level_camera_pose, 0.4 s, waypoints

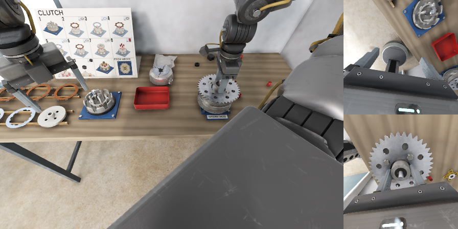R 188 407 447, 0 100 0, -3 0 100, 48. L -293 292 279, 0 100 0, 76 0 65, 110. Base. Camera 1369, 0 80 60, 100 0 0
R547602362500600500497500600048 L427573320500600500576500565110 B500500500

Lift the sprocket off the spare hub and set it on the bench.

R547600362500600500497500600038
